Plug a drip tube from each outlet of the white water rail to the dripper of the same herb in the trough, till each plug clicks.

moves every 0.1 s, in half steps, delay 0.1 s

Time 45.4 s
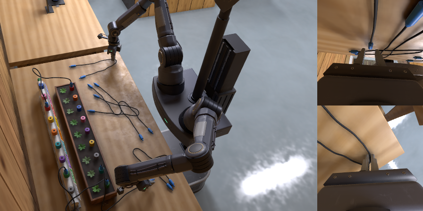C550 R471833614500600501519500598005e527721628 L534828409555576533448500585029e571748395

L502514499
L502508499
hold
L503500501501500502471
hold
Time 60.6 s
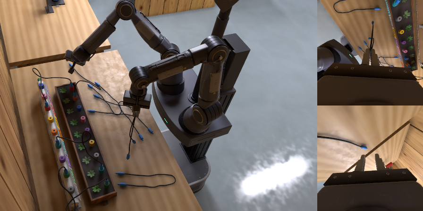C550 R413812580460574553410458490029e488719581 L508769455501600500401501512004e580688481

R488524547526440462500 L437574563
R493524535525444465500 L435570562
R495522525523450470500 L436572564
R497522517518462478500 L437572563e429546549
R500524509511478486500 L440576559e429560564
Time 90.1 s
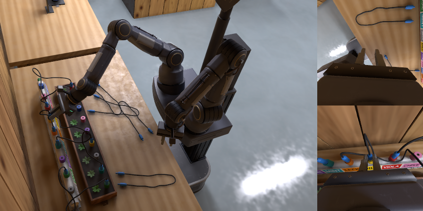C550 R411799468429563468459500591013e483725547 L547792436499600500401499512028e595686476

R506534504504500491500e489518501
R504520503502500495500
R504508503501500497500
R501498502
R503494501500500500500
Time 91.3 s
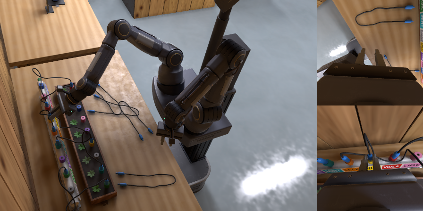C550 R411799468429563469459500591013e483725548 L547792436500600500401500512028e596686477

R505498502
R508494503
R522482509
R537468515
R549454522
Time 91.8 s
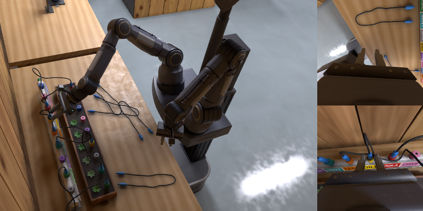C550 R413798469429563469459500591029e484723550 L547792436500600500401500512028e596686477

R562444529
R578442535500504491500
R592446541502506481496
R604466542504508471500
R612486545504512464492
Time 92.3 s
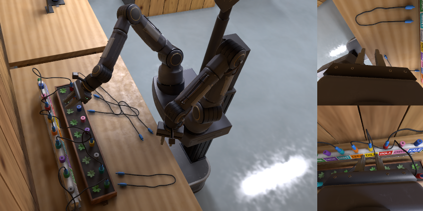C550 R431784477433568470462502592029e495709560 L547792436500600500401500512028e596686477

R616508545506512463500
R615524543505512466497
R613536542506512468500
R611546543507512470500
R607552540507512470500
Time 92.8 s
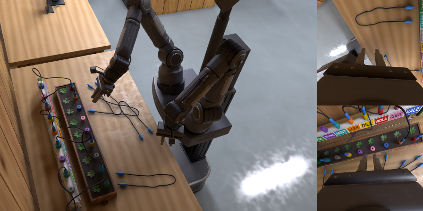C550 R462786488454586480474509596018e505701569 L547792436500600500401500512028e595686477

R605556539508512471500
R603564540508512471500
R599568537508512471500e482510491
R594574536508512471500
R586576533511512472500
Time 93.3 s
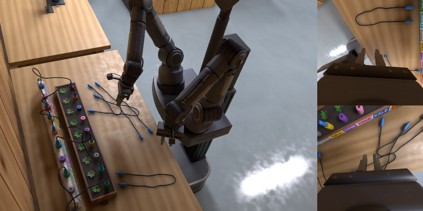C550 R490803498477597490487508599018e505701569 L547792436500600500401500512028e595686477

R572572527511514472500
R555566520510512475500
R533556512507508483500
R517540507503504492500
R508522503
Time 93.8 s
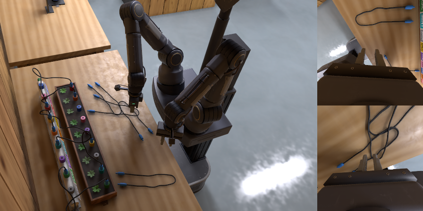C550 R506820504498600499498501600018e496708560 L547792436500600500401500512028e595686477

hold
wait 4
R500498500
hold
hold
hold
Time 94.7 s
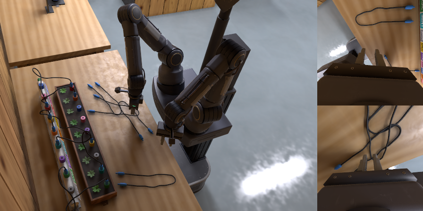C550 R507824505500600499499501600018e494710558 L547792436500600500401500512028e595686477

R501516502502496499500
R502532504502494499500
R502536504
R503532501
R503524501
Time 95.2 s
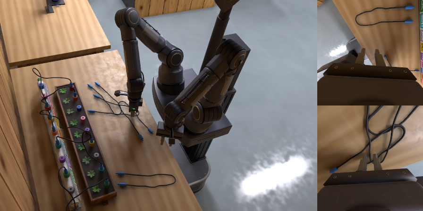C550 R507831505500600500497500600018e492713554 L547792436500600500401500512028e595686477

R501514502
hold
hold
R502500499500500500488
hold
hold
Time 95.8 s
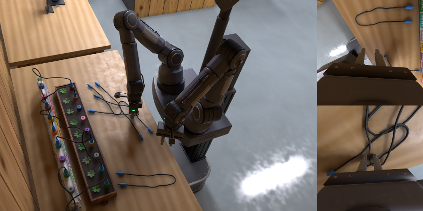C550 R507834505500600500497500600018e490715552 L547792436500600500401500512028e595686477

hold
hold
hold
hold
hold
R501478502 L505478497500496500500
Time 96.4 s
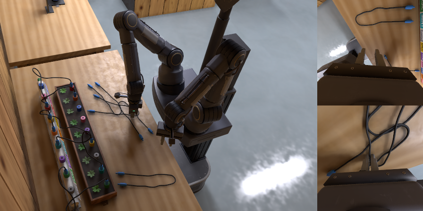C550 R507834505500600500497500600004e490715552 L547792436500600500401500512028e595686477

R501456502 L512456487500488500500
R502436504 L529452468500472500500e496504538
R501418502 L546458445500456500500e483504529
R498402501 L562472427500448500500e476500501
R494392501 L571488413499446498500e475496472
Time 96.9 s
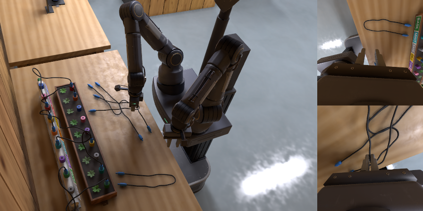C550 R507818505500600500497500600004e496708561 L554782427499600500401499486028e595687483

R487388502 L573502410499446498500e479496450
R479386504 L571512410500446500500e488498437
R471392505 L558524428500450500500e498500434
R463392507500502500500 L545536446499454498500e506502436
R457392508500508500500 L527542469499468498500
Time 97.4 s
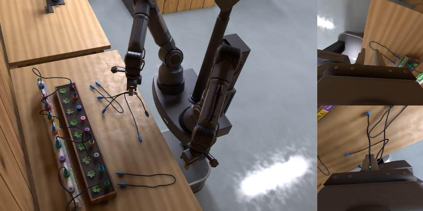C550 R501787506500600500497500600004e510699576 L571785404500600501420500440028e591686470

R455396505500512500500 L510536488498486501500
R453396496500518500500 L504522498498494501500
R456404484502522499500
R464420455502524499500
R476440425500526500500
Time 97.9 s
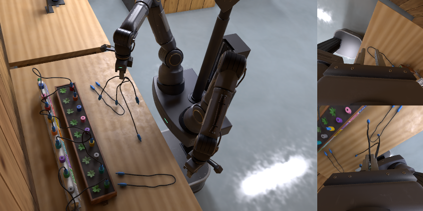C550 R489759504501600500512500599004e515696579 L574791401500600500427500431028e594687461

R497484405501526502500
R514520399501528502500
R526556413500526500500
R532578435498524501500e477522445
R544590449498520501500
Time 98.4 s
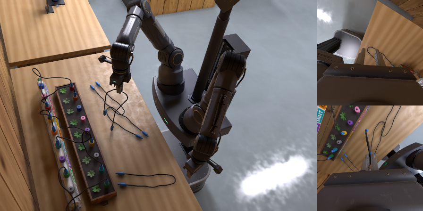C550 R490762480501600501536499593004e504702558 L574791401500600500427500431028e594687461

R555590454498516501500
R565582452498512501500
R571572449498506501500
R573566445500502500500
R573564445
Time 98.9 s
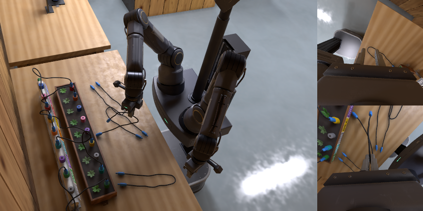C550 R507785465500600500547500588004e502707543 L574791401500600500427500431028e594687461

R571570446
R569576450498500501500
R561580456
R555588459
R549592464
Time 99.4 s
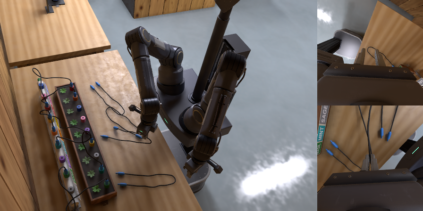C550 R525806451500600501547499588004e505715522 L574791401500600500427500431028e594687461

R545596469
R538586474
R531572478
R521552485
R516538492
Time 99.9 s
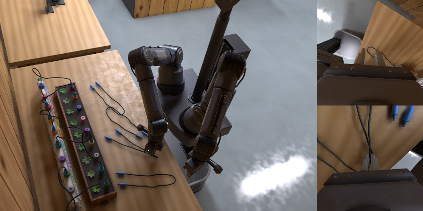C550 R535829442500600500547500588004e510728505 L574791401500600500427500431028e594687462

R509518496
R503504501
hold
hold
hold
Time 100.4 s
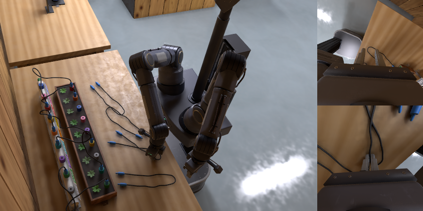C550 R536833441500600500547500588004e512731502 L574791401500600500427500431028e594687462

hold
hold
L500498504
hold
L502498504
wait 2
R501498502500500500517
hold
R502498504
hold
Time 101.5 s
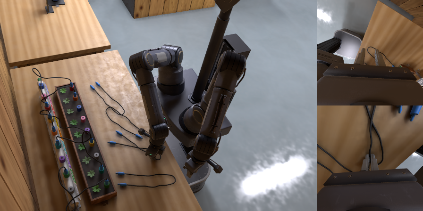C550 R536833441500600500547500588004e512731502 L574791401500600500427500431028e594687462

hold
hold
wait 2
R499496503
R499494503
R499484503500498500500
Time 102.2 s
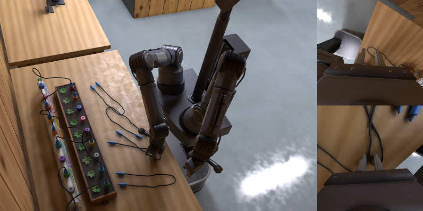C550 R536833441500600500547500588021e512731502 L574791401500600500427500431028e594687462

R496468506501494502500
R489460510502480504500
R487466513505458506500
R481470516510442511500
R475470521514432511500
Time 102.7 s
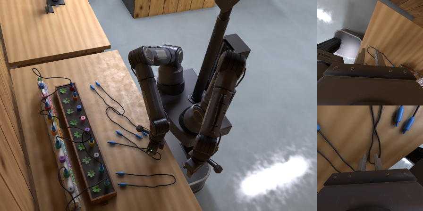C550 R534825443496600503525498597021e511728505 L574791401500600500427500431028e594687462

R470472524516430510503
R462474528517426507500
R460476531519426506505
R459478534521430507500
R455480536523428506504
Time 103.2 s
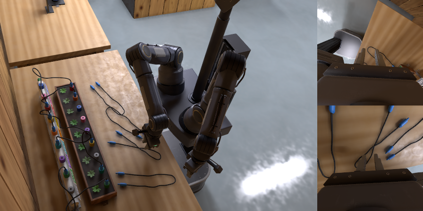C550 R524818450483598512460482590026e508726508 L574791401500600500427500431028e594687462

R454482537526428503500
R452484538528428502500
R452488538530430501500
R452490538531432500500
R454492537532432497500
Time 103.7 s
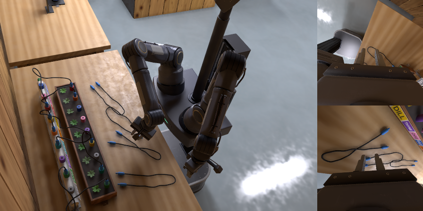C550 R512814459471594520418465545028e503725513 L574791401500600500427500431028e594687462

R454496534534434496500
R456500533537434497500
R461502533538434496500
R465506529539438494500
R467510528543438492500e484520499
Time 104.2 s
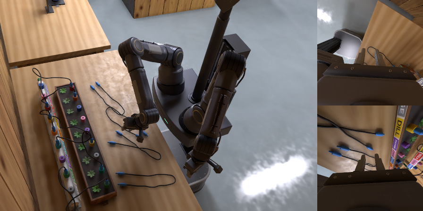C550 R499814469458586529411467469028e499727516 L574791401500600500427500431028e594687462

R471514523542438490500
R478518518540444491500
R485520514537452493500
R491520509528466493500
R495524507516482496500
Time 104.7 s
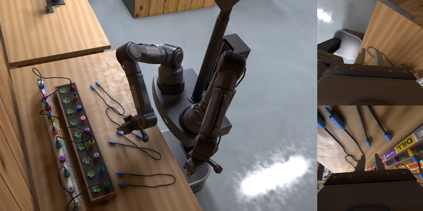C550 R493819474448578535438495421028e497732514 L574791401500600500427500431028e594687462

R496520506508492498500
R499510503
hold
hold
hold
R501516502498500501500
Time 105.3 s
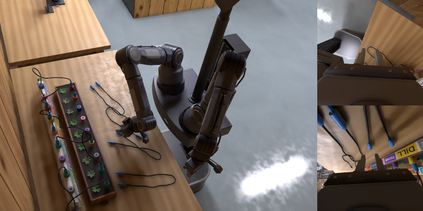C550 R492822474447576537443500418028e496735512 L574791401500600500427500431028e594687462

R502532499498498501500
R502540499
R501534502
R501524502
R501516502
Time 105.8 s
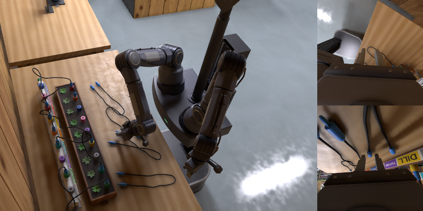C550 R492830474447576536444500417028e496739510 L574791401500600500427500431028e594687462

hold
hold
R499500503500500500472
hold
hold
hold
